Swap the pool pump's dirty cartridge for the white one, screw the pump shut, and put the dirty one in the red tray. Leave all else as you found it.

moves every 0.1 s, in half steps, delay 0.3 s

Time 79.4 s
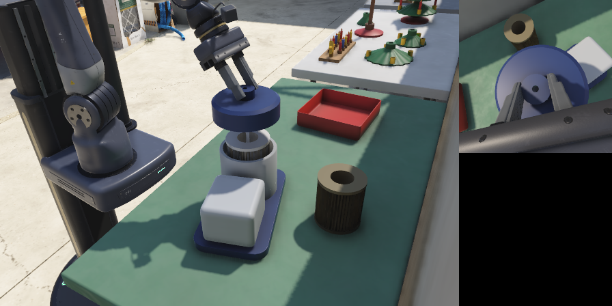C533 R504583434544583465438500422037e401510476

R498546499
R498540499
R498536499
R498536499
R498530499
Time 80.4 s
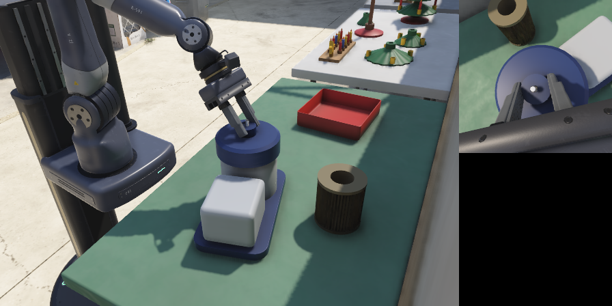C533 R505604434545582465438500421037e411510474

hold
hold
hold
hold
hold
R498486499
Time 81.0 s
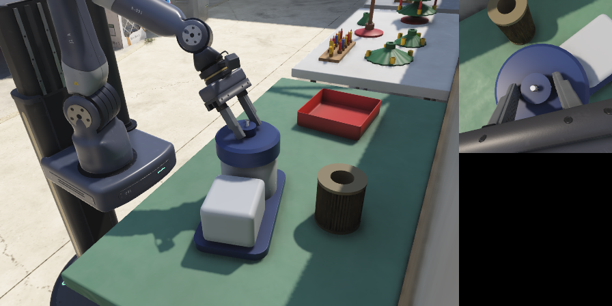C533 R505604435544583466438500421051e411510474

R494472504501500503511
R483462521503494508500
R475460541505490512500
R472472569508488515500
R478492589510484521500
R486516596512482521500
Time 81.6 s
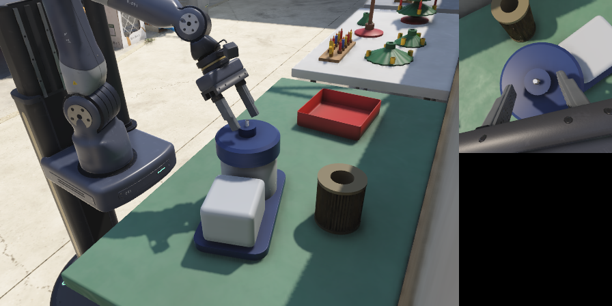C533 R501597439541586469441499419062e404510476

R492536597512484521500
R498552593512484521500
R503562584512484521500
R506570577512484521500
R507576571512482521500
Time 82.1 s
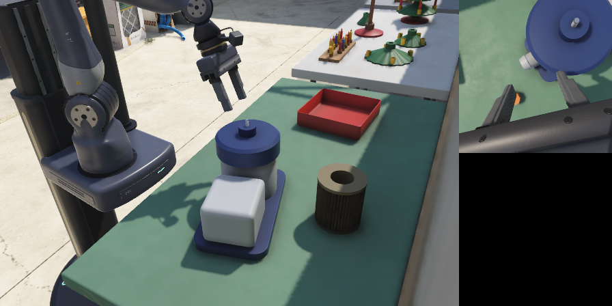C533 R498602464527595482454497411062e407510475

R505582561512482521500
R503586553511484519500
R501582538510486516500
R499570524508488515500
R499552511505490512500
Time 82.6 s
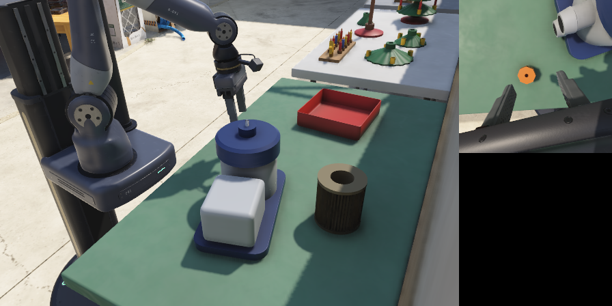C533 R500624483509599495469498405062e429512478

R498532504505494507500
R497514501
hold
hold
hold
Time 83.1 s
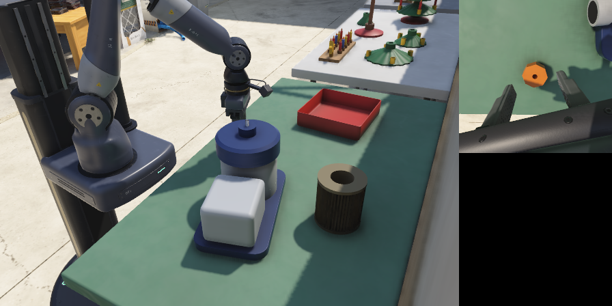C533 R500636486500600500477500403062e442517480

R499516497
R499534497500500500490
R498540499
R498536499
R498526499
R498518499
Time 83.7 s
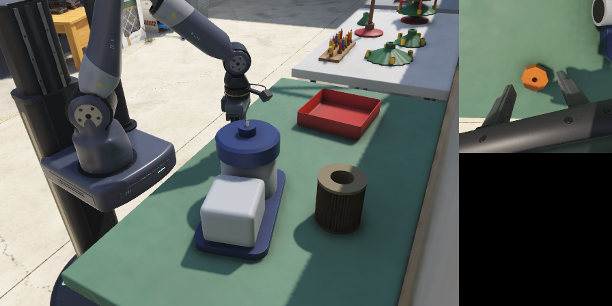C533 R500641486500600500477500403054e446519480

R498508499
hold
hold
R498500499500500500460
R498500499500500500460
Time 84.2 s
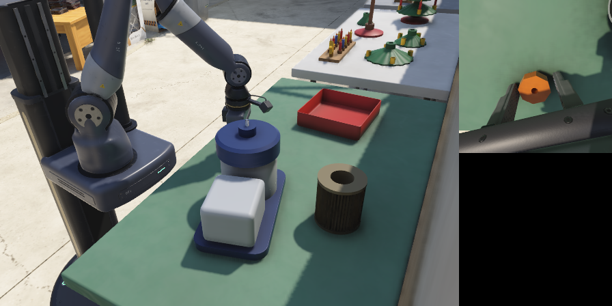C533 R500646486500600500477500403052e450520481

R498498499500500500460
R498498499500500500461
hold
hold
hold
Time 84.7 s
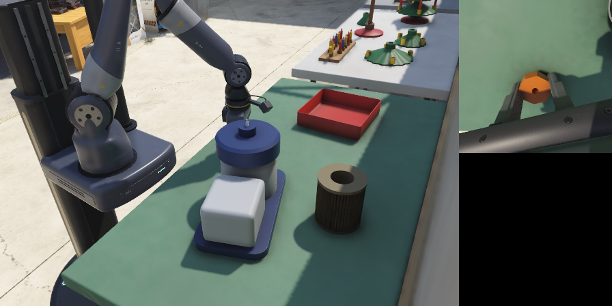C533 R500647486500600500477500403038e450520481

hold
R499476497
R500450496500504500500
R499426488500508500500
R499410479500512500500
R501406467500512500500
R502410456500512500500
R504414448500512500500
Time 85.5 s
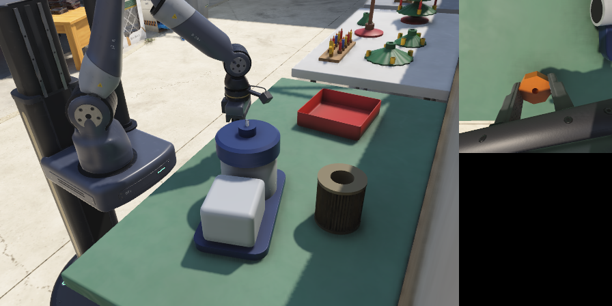C533 R500634485500600500473500404038e439515478

R503420441500512500500
R505426433499512502500
R505432428497512501500
R505436422498512499500
R504440417500512500500
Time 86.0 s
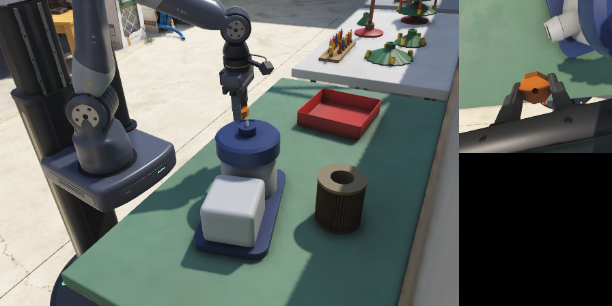C533 R501611471500600501461501408038e427512474

R505448415500512500500
R505458415498512499500
R505470420498510499500
R505482428499508502500
R503500450499506502500
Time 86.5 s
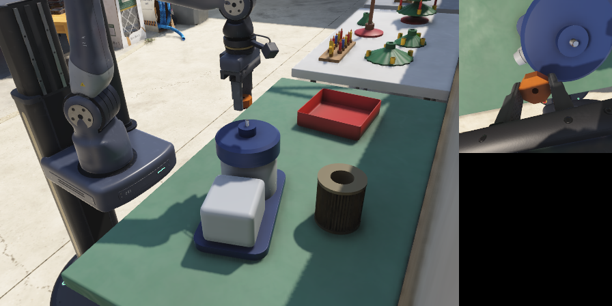C533 R502595450500600501451501413038e425512470

R500510473500504500500
R498508490
hold
hold
hold
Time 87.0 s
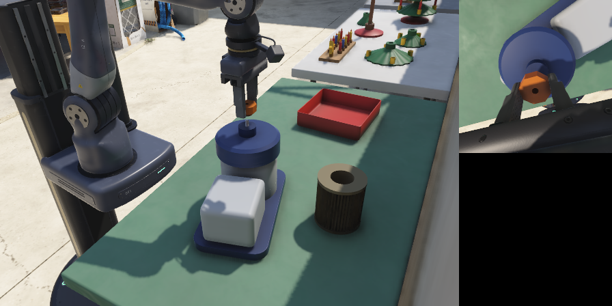C533 R503593436500600501446500416038e428513466

hold
hold
R500500500
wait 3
R497506501
R497514501
R497516501
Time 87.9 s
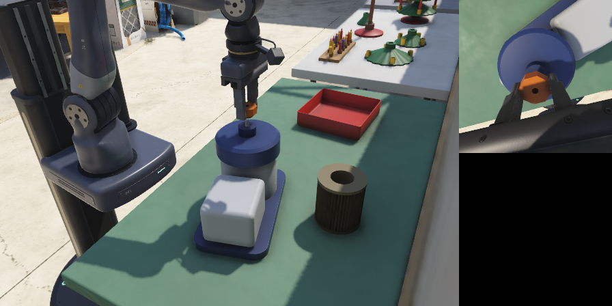C533 R503593436500600500446500416038e429513466

R497514501500502500500
R498514499
R498512499
R498506499
hold
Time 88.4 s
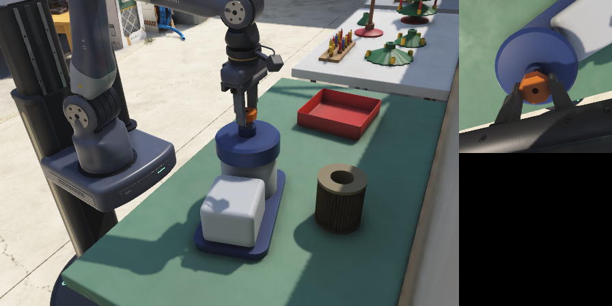C533 R503598436500600500445500417038e429513466

hold
R498502499500546500500
R498502499500592500500
R498502499500608500500
R498502499500610500500
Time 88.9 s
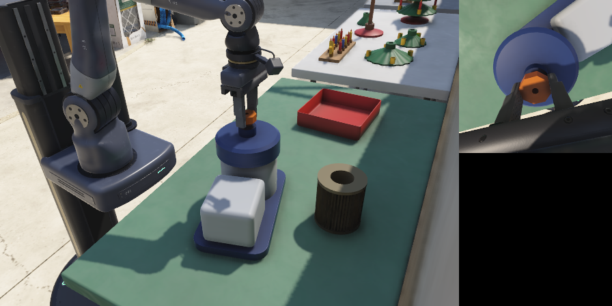C533 R503598436500600500434500425038e430513466

R498502499500612500500
R498502499500612500500
R498502499502612501500
R498502499502614501500
R498502499502612501500
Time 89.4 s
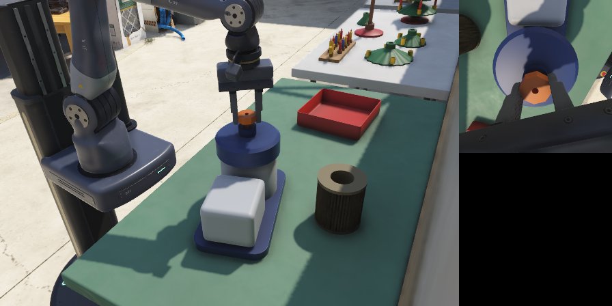C533 R503598436500600500402500518038e429513466

R497502501502612501500
R497502501503612499500
R497502501503612499500
R496502500503612499500
R497502501503612499500
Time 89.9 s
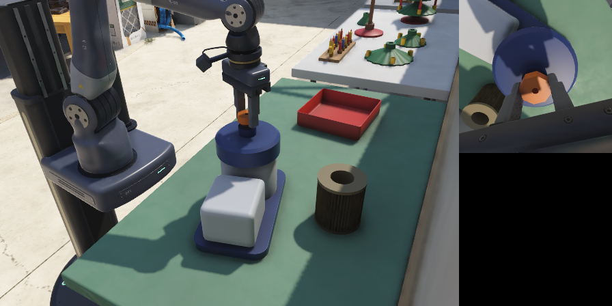C533 R503598436500600499467500594038e430513466

R497502501503612499500
R497502501503610499500
R497502501503614499500
R497502501503612499500
R496502503503612499500
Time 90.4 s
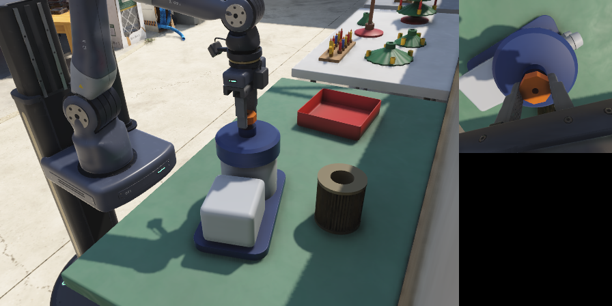C533 R503598436499600499565501576038e430513466

R496502503501614498500
R496502503501612498500
R499502502501610498500
R499502502501612498500
R499502502502612496500
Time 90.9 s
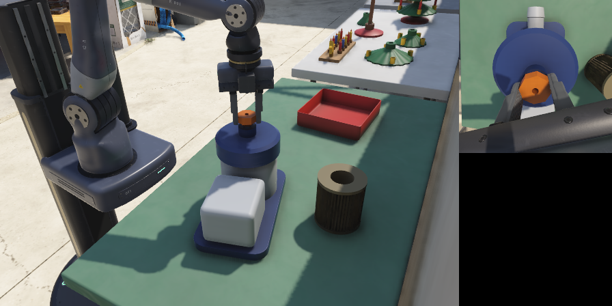C533 R503598436499600499600501492038e430513466

R499502502501612498500
R499502502501612498500
R499502502501612498500
R499502502501604498500
R499502502501566498500
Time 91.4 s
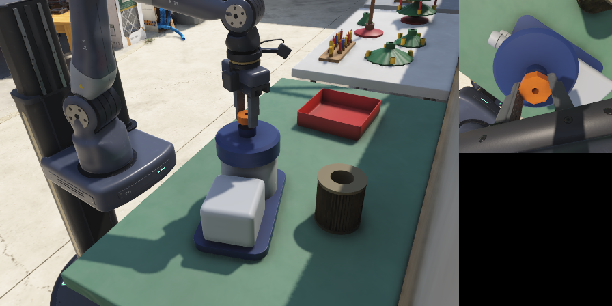C533 R503598436499600500533500406038e430513466

hold
hold
hold
R500502500501502498512
hold
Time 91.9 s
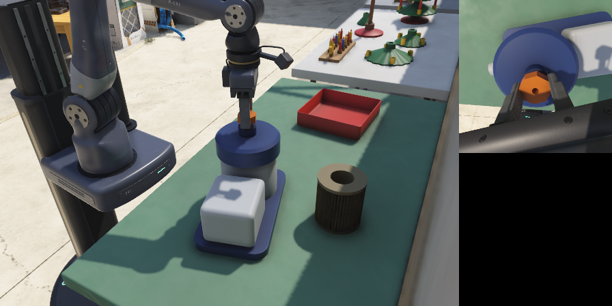C533 R503598436499600500484500401038e430513466

hold
hold
R497498501498476499500
R497500501498434499500
R498500499500406500500
R498498499500398500500
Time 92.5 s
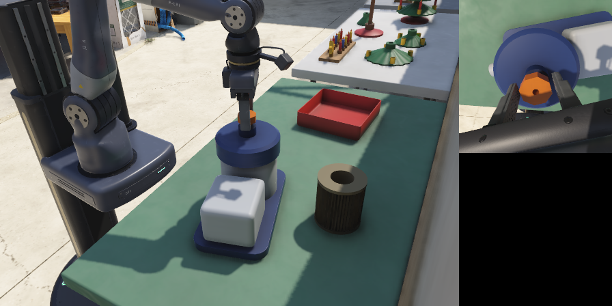C533 R503599436500600500486500401050e430513466

R498498499500398500500
R498498499500398500500
R498498499500396500500
R498498499498396499500
R500500500498396499500
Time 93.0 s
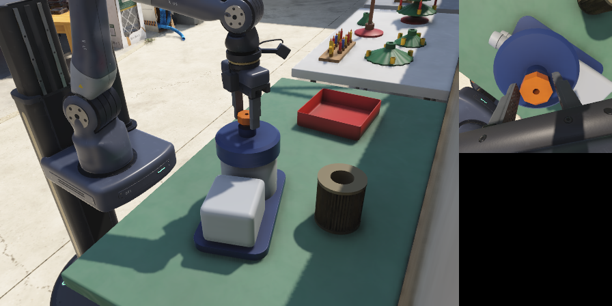C533 R503599436500600500568500427050e430513466

R500500500500398500500
R498498499500398500500
R498498499500396500500
R497498501500396500500
R497500501500398500500
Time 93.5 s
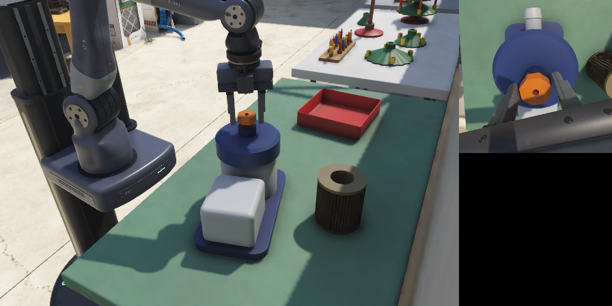C533 R503599436500600500599500515050e430513466

R498498499500396500500
R498498499500396500500
R498500499498396499500
R498500499498396499500
R498498499500398500500
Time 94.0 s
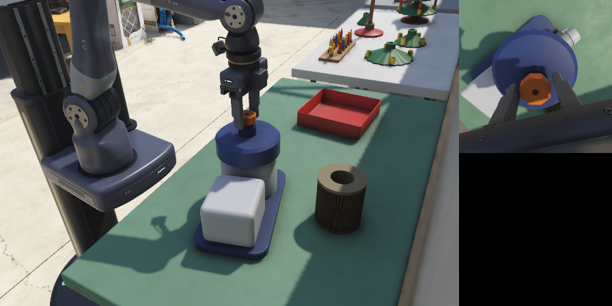C533 R503598436500600500551500586050e430513466

R498498499500396500500
R498498499500398500500
R500498500498396499500
R500498500498396499500
R497498501500396500500
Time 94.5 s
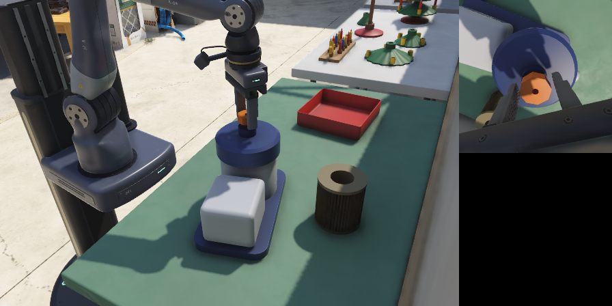C533 R503598436500600500447500585050e430513466

R497500501500396500500
R498500499500398500500
R498498499498398499500
R498498499498398499500
R498498499500420500500
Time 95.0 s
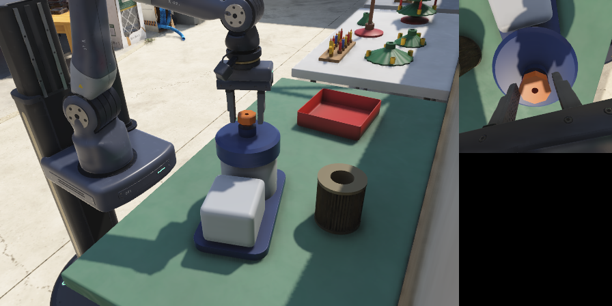C533 R503598436500600500400500503050e430513466

R498500499500462500500
hold
hold
R498498499500500500460
R498498499500500500460
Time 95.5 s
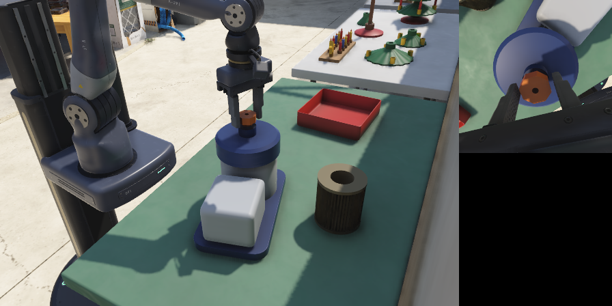C533 R503598436500600500419500442050e430513466

R500498500500500500460
R500500500501500498460
hold
hold
R498500499500526500500
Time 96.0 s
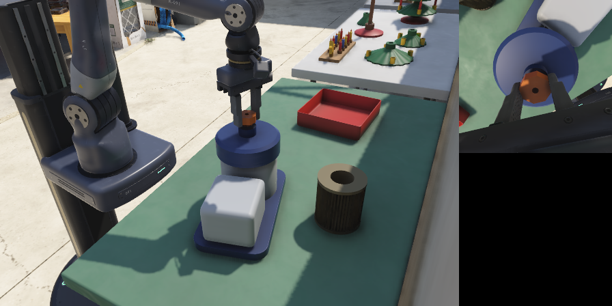C533 R503598436500600500419500441038e429513466

R498500499500570500500
R498500499503600499500
R498500499502610501500
R498500499503610499500
R498500499503610499500
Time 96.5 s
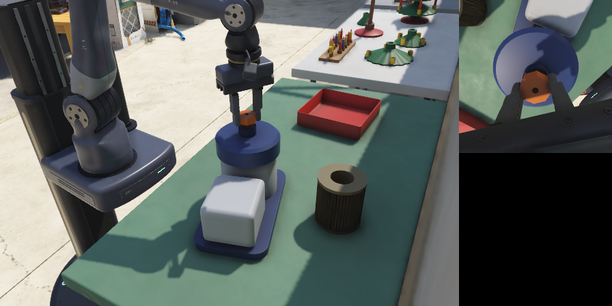C533 R503598436500600500402500482038e429513466

R497500501503610499500
R497500501503610499500
R497500501503612499500
R497500501503610499500
R497500501503610499500
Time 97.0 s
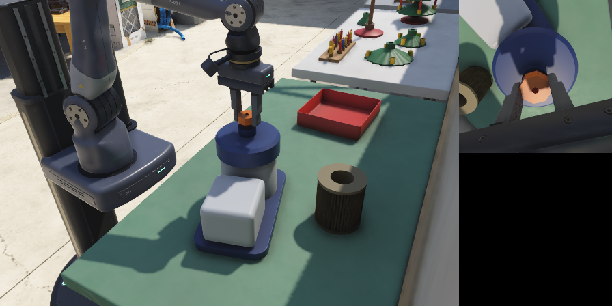C533 R503598436500600500436500576038e430513466

R497500501503612499500
R497500501503610499500
R497500501501610498500
R497500501501612498500
R497500501503610499500
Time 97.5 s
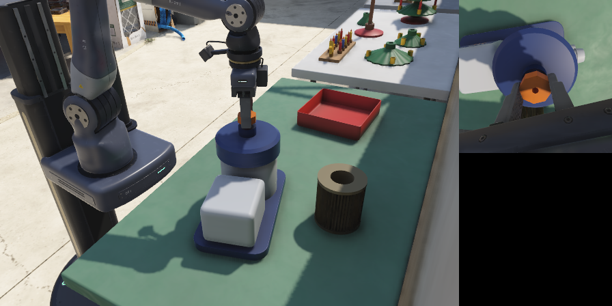C533 R503598436499600500534501594038e430513466

R497500501501612498500
R497500501501610498500
R497500501501610498500
R497500501501610498500
R497500501501610498500
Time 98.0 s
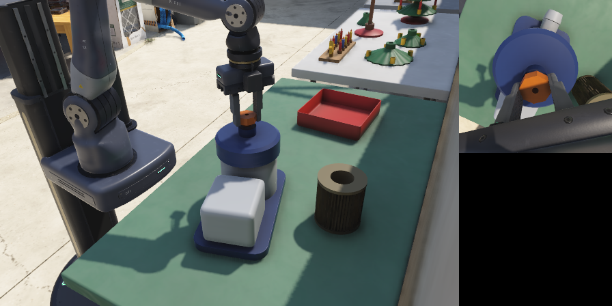C533 R503598436499600500598501518038e430513466

R499500502501610498500
R499500502501610498500
R499500502501610498500
R499500502501610498500
R499500502501612498500
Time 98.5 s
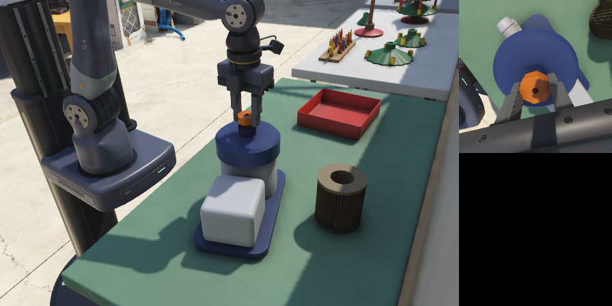C533 R503598436499600500564501423038e430513466

R499500502501584498500
R499500502501540498500
hold
hold
R500500500501500498512
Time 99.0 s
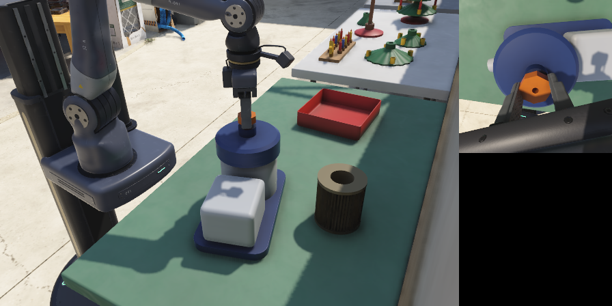C533 R503598436499600500490500401038e430513466

hold
hold
hold
R498498499498492499500
R497498501498456499500
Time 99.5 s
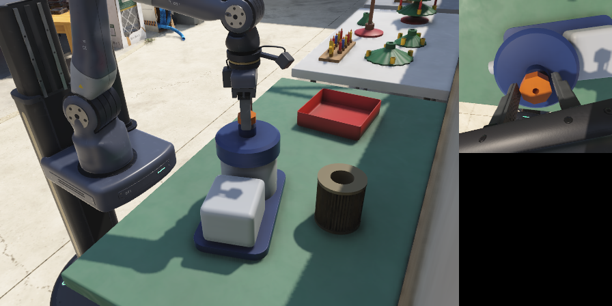C533 R503599436500600500489500401050e430513466

R497498501500416500500
R498500499500400500500
R498500499500398500500
R498500499500398500500
R498498499500396500500
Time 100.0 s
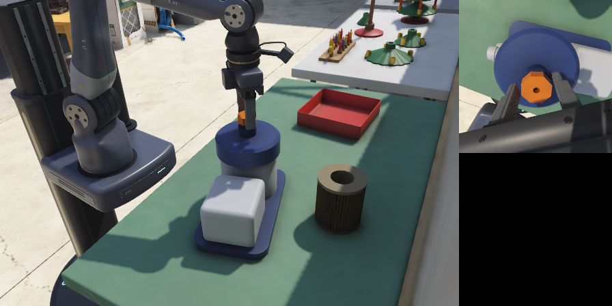C533 R503598436500600500531500405050e429513466

R498498499498398499500
R498500499498396499500
R498500499500396500500
R500498500500398500500
R500498500500396500500
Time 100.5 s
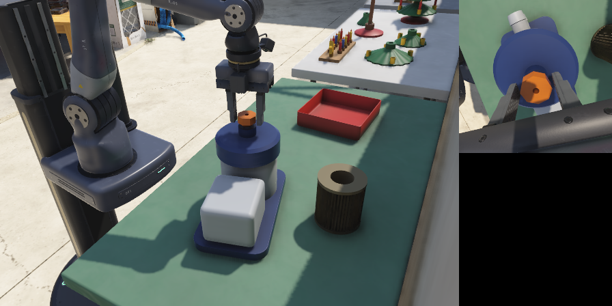C533 R503599436500600500598500482050e429513466

R497500501500398500500
R498500499500396500500
R498498499500396500500
R498498499500396500500
R498500499498398499500
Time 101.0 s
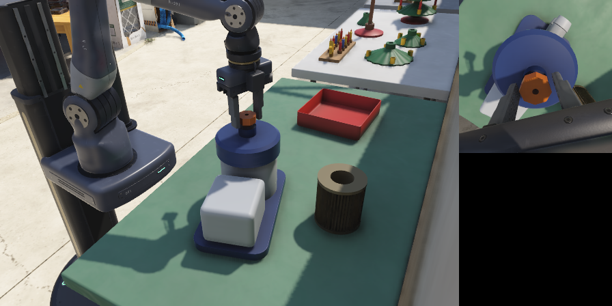C533 R503599436500600500570500572050e430513466

R498500499498398499500
R497498501500396500500
R498498499500396500500
R498500499500398500500
R498500499500396500500
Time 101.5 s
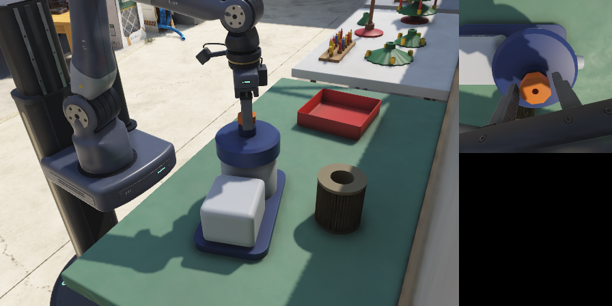C533 R503598436500600500478500598050e430513466

R500500500498398499500
R500498500498396499500
R497498501500396500500
R498500499500398500500
R498500499500396500500
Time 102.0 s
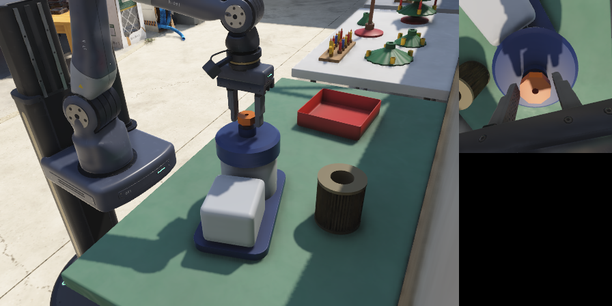C533 R503599436500600500411500546050e430513466

R498498499500396500500
R498498499501404498500
R498500499499442497500
R497500501498478499500
hold
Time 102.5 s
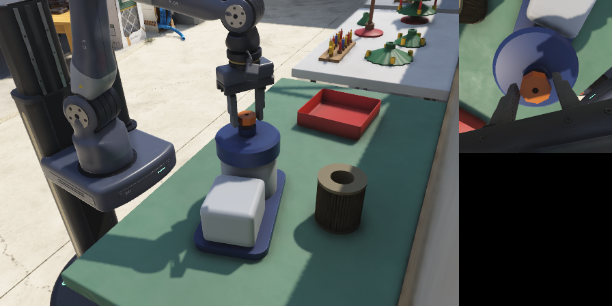C533 R503598436500600501417500445050e430513466

R498498499500500500460
R498498499500502500460
R498500499500502500460
R500500500500500500460
R498500499500508500500
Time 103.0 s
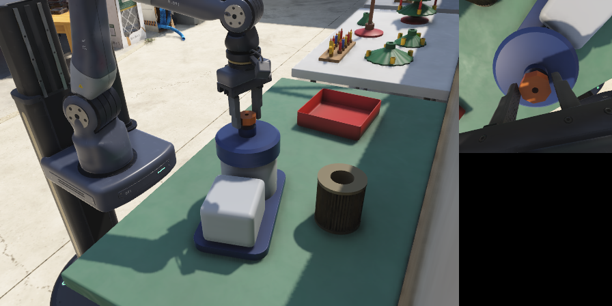C533 R503598436500600500422500437039e429513466

R498500499500546500500
R498500499502588501500
R498500499503608499500
R498500499503608499500
R498500499503610499500
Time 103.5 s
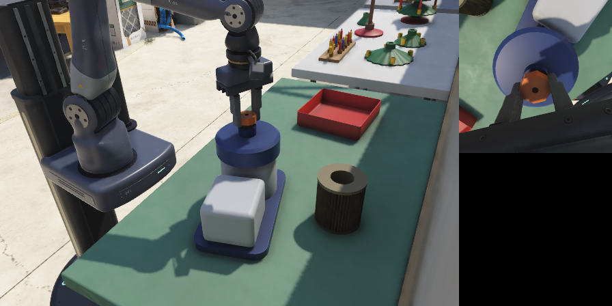C533 R503598436500600500405500468038e430513466

R498500499503612499500
R498500499503610499500
R496500498503612499500
R496500498503612499500
R496500500503610499500
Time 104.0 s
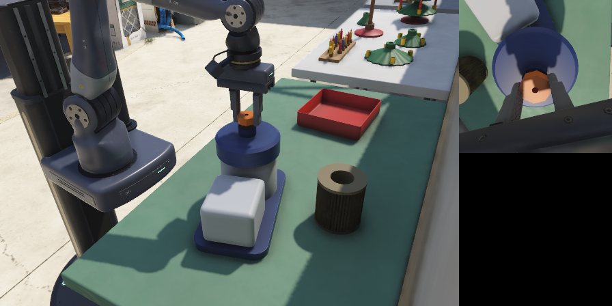C533 R503599436499600500424500565038e430513466

R496500500503608499500
R496500500503610499500
R496500500503612499500
R496500500503612499500
R496500503503612499500
